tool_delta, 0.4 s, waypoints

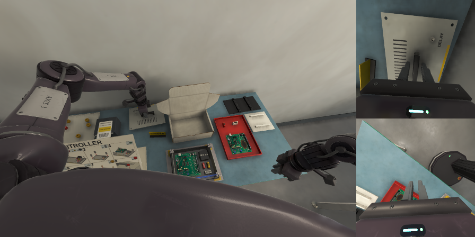R 437 610 111, -1 100 0, -63 -1 -77, 12. L -213 701 473, -1 100 0, -22 0 97, 30. Base. Head 10 58. Camera 742, 0 85 53, 100 0 0

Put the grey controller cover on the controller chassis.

R500500500500500500500 L500500500500500500472 B500500500 E500500
